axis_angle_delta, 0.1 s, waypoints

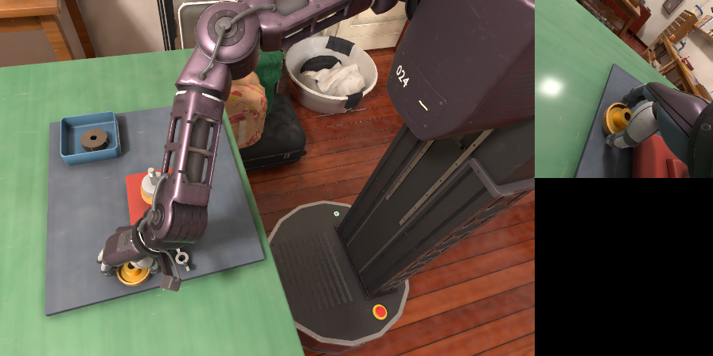R 579 55 26, 0 0 -100, 96 -27 0, 51, tips 13 5 105, 20 69 106, 5 69 105, -8 34 55, -18 33 50. Base. Camera 473 302 653, -24 -50 -83, -95 28 10

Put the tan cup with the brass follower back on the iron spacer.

position: 0.0 0.0 0.1; rotation: 0.04 -0.44 -0.90 0.5; gripper: 3.4; thumb: 0.1 1.4 -0.1; index: -0.1 -0.6 -0.1; middle: 0.0 -0.6 -0.2; ring: 0.0 0.0 -0.3; little: 0.0 0.0 -0.2
base: 0.0 0.0 0.0
